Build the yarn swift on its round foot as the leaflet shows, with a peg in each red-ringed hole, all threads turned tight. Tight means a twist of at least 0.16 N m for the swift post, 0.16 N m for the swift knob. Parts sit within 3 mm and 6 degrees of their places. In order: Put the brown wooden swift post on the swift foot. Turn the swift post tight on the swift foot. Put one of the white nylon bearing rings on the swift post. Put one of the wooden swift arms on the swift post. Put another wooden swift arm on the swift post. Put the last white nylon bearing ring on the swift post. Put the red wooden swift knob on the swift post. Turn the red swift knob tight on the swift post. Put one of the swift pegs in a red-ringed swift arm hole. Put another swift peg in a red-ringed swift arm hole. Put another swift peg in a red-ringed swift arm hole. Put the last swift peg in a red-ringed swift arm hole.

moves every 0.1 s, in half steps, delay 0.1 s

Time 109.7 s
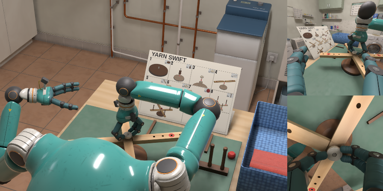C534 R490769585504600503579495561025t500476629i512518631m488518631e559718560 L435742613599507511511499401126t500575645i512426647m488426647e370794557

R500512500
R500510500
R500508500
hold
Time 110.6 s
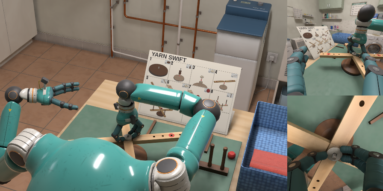C534 R490771585504600503579495561025t500476629i512518631m488519631e559720560 L435742613599507511511499401126t500575645i512426647m488426647e370794557

Rt500497500i500503500m500503500
Rt500496500i500504500m500504500
Rt500492501i500510500m500509500
Rt500492501
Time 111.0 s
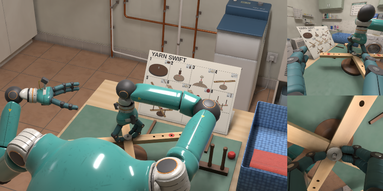C534 R490771585504600503579495561033t500472629i512522631m488522631e559720560 L435742613599507511511499401126t500575645i512426647m488426647e370794557

Rt500493501
Rt500495501
hold
R500490500t500498501
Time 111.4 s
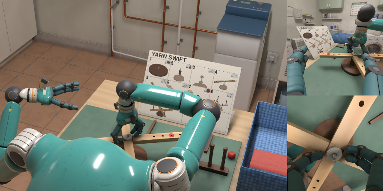C534 R490771585504600503579495561047t500465629i512530631m488529631e559720560 L435742613599507511511499401126t500575645i512426647m488426647e370794557

R500476500t500499501e498478498
R500466500t500504500
R500462500t500505500
R500474500
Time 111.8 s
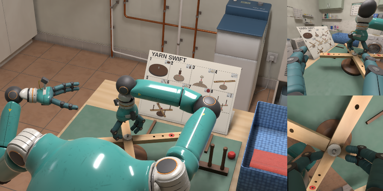C534 R490766585504600503579495561047t500466630i512530631m488529631e559716560 L435742613599507511511500401126t500575645i512426647m488426647e370794557

Rt500503500
hold
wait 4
R498500500
hold
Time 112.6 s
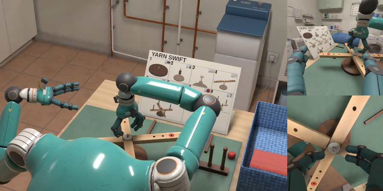C534 R490764585504600503579495561043t500469630i512530631m488529631e558714560 L435742613599507511511499401126t500575645i512426647m488426647e370794557

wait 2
Rt500497503i500503503m500503503
Rt500488510i500514511m500514511
Rt500473516i500530516m500530516
Rt500462512i500537511m500538511
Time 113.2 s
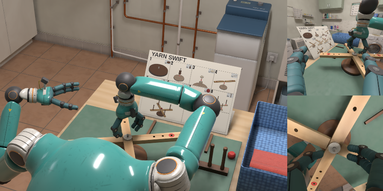C534 R490764585504600503579495561059t500462637i512539639m488538639e558714560 L435742613599507511511499401126t500575645i512426647m488426647e370794557

Rt500469505i500525505m500526505
Rt500482500i500513501m500513501
Rt500493499i500506500m500506500
hold
Rt500501500i500500499m500500499
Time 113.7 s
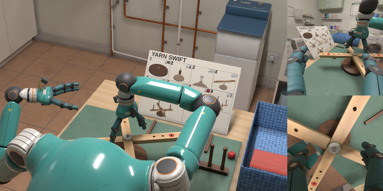C534 R490764585504600503579495561126t500425646i512573647m488573647e558714560 L435742613599507511511499401126t500575645i512426647m488426647e370794557

R502486500500498500500t500511500i500490500m500490500
R506466500500494500500t500512500i500489500m500489500
R526456501498490500500t500511500i500489500m500489500
R554458502498488500500t500508499i500490499m500490499e541464470
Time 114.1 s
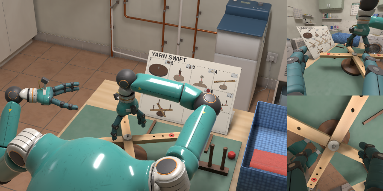C534 R491759585504600503577495564110t500436646i512563647m488563647e558713559 L435742613599507511511499401126t500575645i512426647m488426647e370794557

R576472503500486502500t500506499i500490499m500490499e560466456
R590486501500484502500t500505500i500489500m500489500e570488451
R598496502498486500500t500506500i500488500m500488500
R598498504498486500500t500507500i500488500m500488500
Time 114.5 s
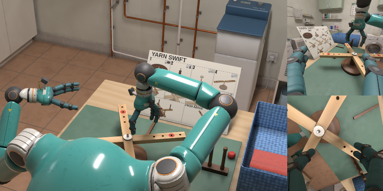C534 R508754585502600502570497571090t500443645i512551647m488551647e570707551 L435742613599507511511499401126t500575645i512426647m488426647e370794557

R598500504500486500500t500508500i500488500m500488500
R598502504500488500500t500509500i500488500m500488500
R598502504498488500500t500509500i500488500m500488500
R598500504498486500500t500509500i500495500m500495500
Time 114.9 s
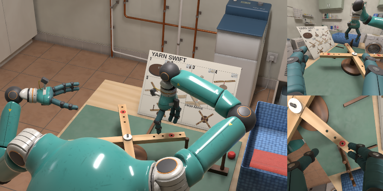C534 R530754586502600502563497578066t500453646i512536647m488536647e584710540 L435742613599507511511499401126t500575645i512426647m488426647e370794557

R598500504500486500500t500509500i500495500m500495500e538500445
R598500504500486500500t500512500
R596500504500486500500t500502500i500497500m500497500
R598502504500486500500t500501500i500499500m500499500
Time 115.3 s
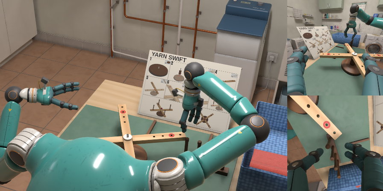C534 R551754587501600501554499584048t500465646i512530647m488531647e592711528 L435742613599507511511500401126t500575645i512426647m488426647e370793557

R598500504500486500500t500502500i500499500m500499500
R598500504500486500500t500508499i500495499m500495499
R598500504500486500500t500505500i500501500m500501500
R598502504500486500500t500502500i500501500m500501500
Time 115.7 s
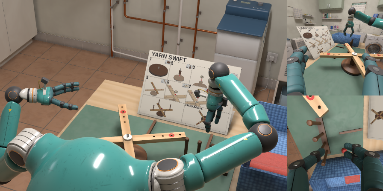C534 R573754588500600501545499589042t500468645i512528646m488528646e597713520 L435742613599507511511499401126t500575645i512426647m488426647e370794557

R592518503500486498500
R584538505500484498500
R562562504500482500500e506514490
R536580501500484500500e506520492
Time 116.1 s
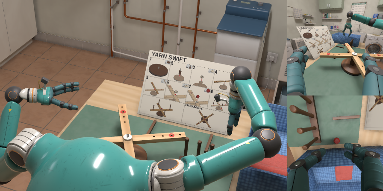C534 R592760589500600500534500594043t500469645i512529647m488530646e599715516 L435742613599507511511499401126t500575645i512426647m488426647e370794557

R516586501500486500500
R504578500500488500500
R500562500500492500500
R498544500500494500500
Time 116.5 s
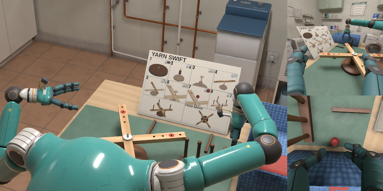C534 R596777589500600499525501597043t500469645i512529647m488530646e600721514 L435742613599507511511499401126t500575645i512426647m488426647e371793557

R498526500
hold
hold
R500518498
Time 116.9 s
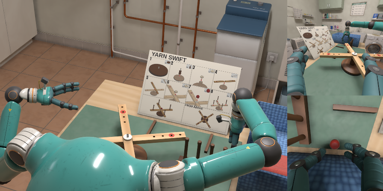C534 R595782589500600500523500597043t500469645i512529647m488530646e601723514 L435742613599507511511499401126t500575645i512426647m488426647e371793557

R502536496502500500500
R502542496
R502538498
R500534500
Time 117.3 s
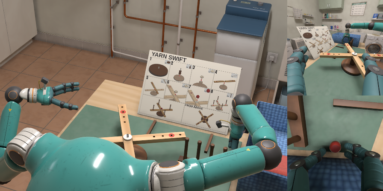C534 R596789588500600500523500597043t500469645i512530647m488530646e601725513 L435742613599507511511499401126t500575645i512426647m488426647e371793557

R500526500
R500512500
R500504500
R500500500
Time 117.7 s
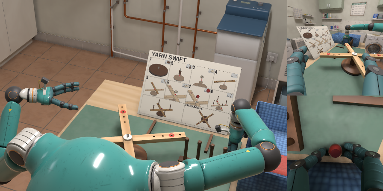C534 R596793588500600500522500597043t500469645i512530647m488530646e601728514 L435742613599507511511499401126t500575645i512426647m488426647e371793557

Rt500505500i500495500m500495500
hold
Rt500505500i500495500
Rt500505500i500495500m500495500
Rt500505500i500495500m500495500
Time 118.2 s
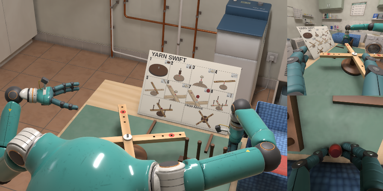C534 R596793588500600500522500597033t500474645i512525646m488525646e601728514 L435742613599507511511499401126t500575645i512426647m488426647e371793557

Rt500505500i500495500m500495500
Rt500505500i500495500m500495500
Rt500499500i500498500m500495500
Rt500507498i500495499m500495499
Rt500520492i500486495m500486495
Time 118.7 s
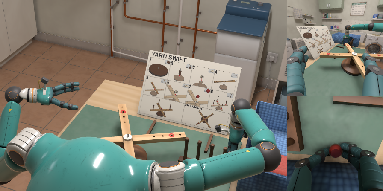C534 R596793588500600500522500597025t500478646i512520647m488520647e601728514 L435742613599507511511499401126t500575645i512426647m488426647e371793557

Rt500532484i500477490m500478490
Rt500533482i500475488m500475488
Rt500533482i500473488m500474488
hold
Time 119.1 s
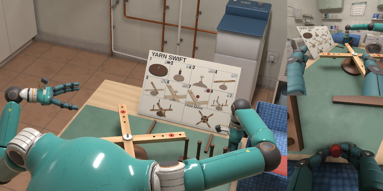C534 R596793588500600500522500597021t500481645i512519646m488519646e601728514 L435742613599507511511499401126t500575645i512426647m488426647e371793557

Rt500532483
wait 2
R500476500
R500452500
R500426500500494500500
R498412500500488500500
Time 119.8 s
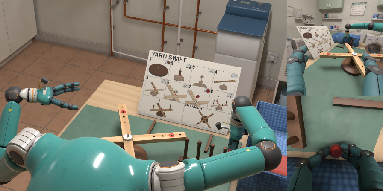C534 R596788588500600501523499597020t500481645i512519646m488519646e601726513 L435742613599507511511499401126t500575645i512426647m488426647e371793557

R498400500500484500500
R492398500498480500500
R470406499500478500500
R442422498500476500500
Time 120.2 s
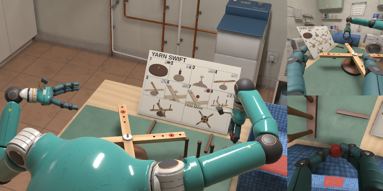C534 R595767588500600500511500599020t500481645i512519646m488519646e600718514 L435742613599507511511499401126t500575645i512426647m488426647e371793557

R418450497498478500500
R402478498498480500500
R394494500500480500500
R394498500500482500500
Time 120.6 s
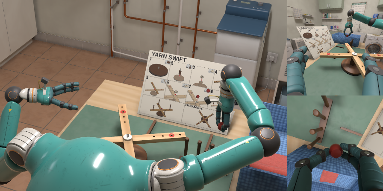C534 R578756588500600500495500600020t500481645i512519646m488519646e598715518 L435742613599507511511499401126t500575645i512426647m488426647e371793557

R394500498500482500500
R394502498500482500500
R392502498500482502500
R394500500500482502500e466494555
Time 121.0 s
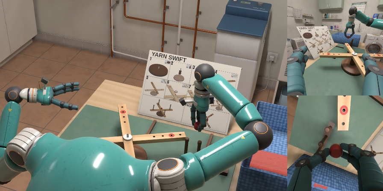C534 R555756587501600500480500598020t500481645i512519646m488519646e594715526 L435742613599507511511499401126t500575645i512426647m488426647e371793557

R394500498498482502500
R394500498498482500500
R394498498500482500500
R394500498500482502500
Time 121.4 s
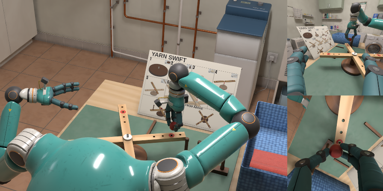C534 R531755587500600500467500594020t500481645i512519646m488519646e586715539 L435742613599507511511499401126t500575645i512426647m488426647e370794557

R394500500500482502500
R396500500500482500500
R404502498500482500500e434492548
R418504499500482502500e441492538
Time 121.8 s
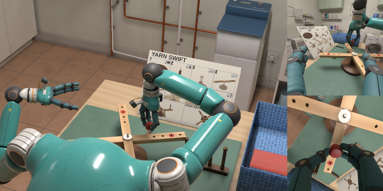C534 R508756586501600500455500589020t500481645i512519646m488519646e572714552 L435742613599507511511499401126t500575645i512426647m488426647e370794557

R442508500500488502500
R464512499
R480506499
hold
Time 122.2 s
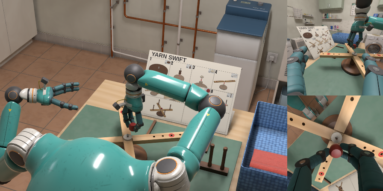C534 R494757586500600500447500585020t500481645i512519646m488519646e562714558 L435742613599507511511499401126t500575645i512426647m488426647e370794557

hold
R500500500
hold
Rt500531483m500473487
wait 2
R498502500
R496504498
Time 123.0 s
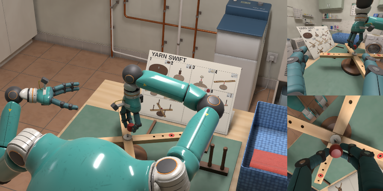C534 R493757586500600500447500585020t500481645i512519646m488519646e561714558 L435742613599507511511499401126t500575645i512426647m488426647e370794557

R492506496
R492506494
R492506494
R492506494
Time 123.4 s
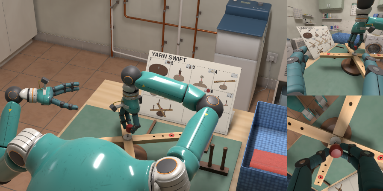C534 R492758585500600500447500585020t500481645i512519646m488519646e561715559 L435742613599507511511499401126t500575645i512426647m488426647e370794557

R492506496
R494508496
R496510498
R500510500
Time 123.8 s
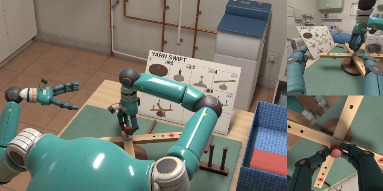C534 R490760584500600500447500585020t500481645i512519646m488519646e560715559 L435742613599507511511499401126t500575645i512426647m488426647e370794557

R502508500
R500508500
R500510500
R500512500
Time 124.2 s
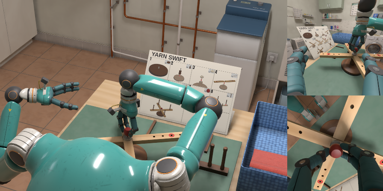C534 R490762584500600500447500585020t500481645i512519646m488519646e560716559 L435742613599507511511499401126t500575645i512426647m488426647e370794557

R500508500
hold
hold
R500504500500546498500
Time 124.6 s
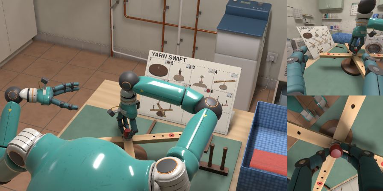C534 R490763584500600500447500585020t500481645i512519646m488518646e560717559 L435742613599507511511500401126t500575645i512426647m488426647e370794557

R500504500498590498500
R500504500498608500500
R498504500498610500500
R498504500498610500500
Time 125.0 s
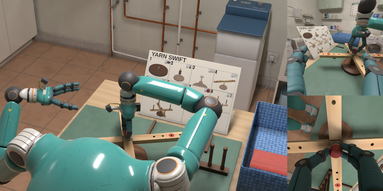C534 R490763584500600500496500600020t500481645i512519646m488518646e560716559 L435742613599507511511499401126t500575645i512426647m488426647e370794557

R498504500498608500500e498482498
R498504502498610498500
R498504502498610500500
R500504502498608500500
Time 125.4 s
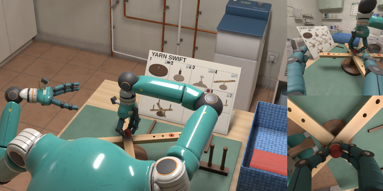C534 R489763584500600500570500571020t500481645i512519646m488518646e560712559 L435742613599507511511499401126t500575645i512426647m488426647e370794557

R500504502498608500500
R500504502498610500500
R500504502498610500500
R500504504500610500500
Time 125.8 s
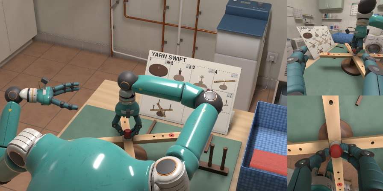C534 R489763584500600500600500499020t500481645i512519646m488519646e559709558 L435742613599507511511499401126t500575645i512426647m488426647e370794557

R500504502500610500500e500480494
R502504502498610500500
R502504502498610500500
R502504502500608500500
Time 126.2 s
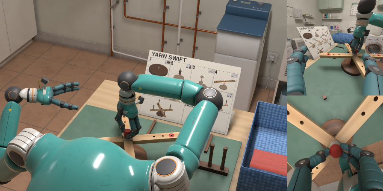C534 R489763585500600500568500426020t500481645i512519646m488519646e559705557 L435742613599507511511500401126t500575645i512426647m488426647e371793557

R502504502500608500500
R502504502500608500500
R502504500500610500500e498474492
R502504500500608500500
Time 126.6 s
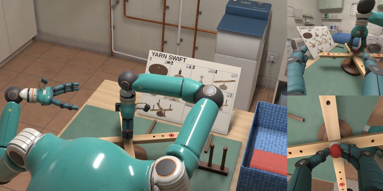C534 R490763585500600500493500400020t500481645i512519646m488519646e559702556 L435742613599507511511499401126t500575645i512426647m488426647e371793557

R502504500498608500500
R502504500498608500500
R502504498500608500500
R500504498500610498500
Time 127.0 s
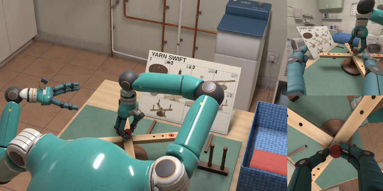C534 R490763585500600500423500436020t500481645i512519646m488519646e559697555 L435742613599507511511499401126t500575645i512426647m488426647e370794557

R500504498498600498500t500524489i500480492m500479491
R500504500498564500500t500509497i500493498m500493498
R500504500500524500500t500499500i500501500m500501500
Rt500498500i500502500m500502500
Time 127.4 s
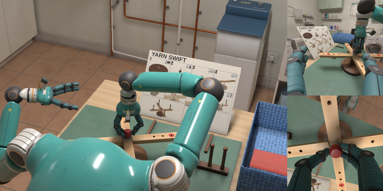C534 R490763584500600500400500498021t500480645i512519646m488519646e558693553 L435742613599507511511499401126t500575645i512426647m488426647e370794557

Rt500497500i500503500m500503500
hold
Ri500502500m500502500
hold
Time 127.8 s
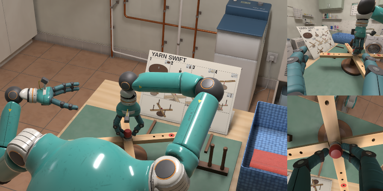C534 R490764584500600500400500500028t500477645i512522646m488522646e558693553 L435742613599507511511499401126t500575645i512426647m488426647e370794557

R500500500500492500500
R500500500500454500500t500499500i500501500m500501500
R500500502500414500500t500498500i500501500m500501500
R500500502502394500500m500501500e506520506
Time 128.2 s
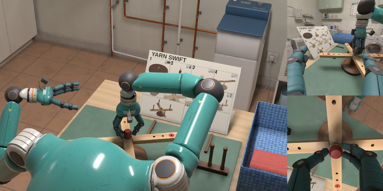C534 R490764584500600500403500476030t500476645i512524646m488523646e558694554 L435742613599507511511499401126t500575645i512426647m488426647e370794557

R500500502502390502500i500501500
R498498502500390500500m500501500
R498498502500390500500
R498500502502390500500e500516506
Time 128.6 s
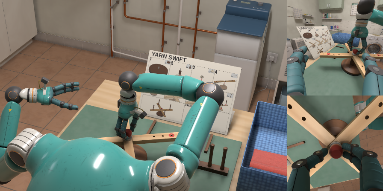C534 R490763585500600500451500413033t500475645i512524646m488524646e559699555 L435742613599507511511499401126t500575645i512426647m488426647e370794557

R500500500502390500500
R498500498500390500500
R498500500500390500500
R498500500500390502500
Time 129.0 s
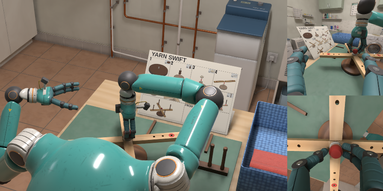C534 R490763585500600500532500405033t500475645i512525646m488525646e559703557 L435742613599507511511499401126t500575645i512426647m488426647e370794557

R498500498500390502500e500514504
R498500498502390500500
R500500498502390500500
R500500498500390500500
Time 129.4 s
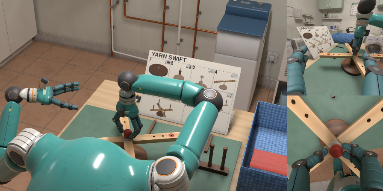C534 R489763584500600500591500459033t500475645i512525646m488525646e559707558 L435742613599507511511500401126t500575645i512426647m488426647e370794557

R500500498500390500500
R500500500500392502500e502512502
R500500498500390502500
R502498498502390500500
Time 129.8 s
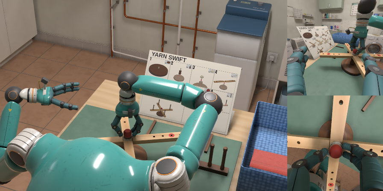C534 R489763584500600500592500539033t500475645i512525646m488525646e559711559 L435742613599507511511499401126t500575645i512426647m488426647e370794557

R502500498502390500500
R502500498500388500500
R502500500500390500500e500512502
R502500500500392502500
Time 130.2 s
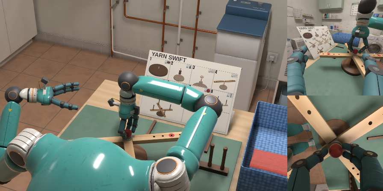C534 R490763584500600500533500594033t500475645i512525646m488525646e560714559 L435742613599507511511499401126t500575645i512426647m488426647e370794557

R502500500500390502500
R502500500502388500500
R502498502502390500500t500503500i500496500m500496500e502506500
R502500500500390500500t500504500
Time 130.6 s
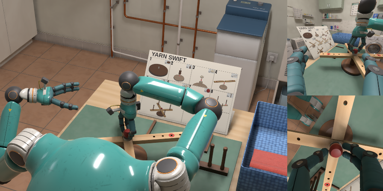C534 R490763584500600500453500588033t500475645i512525646m488525646e560717559 L435742613599507511511499401126t500575645i512426647m488426647e370794557

R502500502500396500500i500496500m500496500
R500500502500436500500t500504500i500501500m500496500
R500500500500476500500t500504501i500501500m500501500
Rt500499500i500499500m500500501
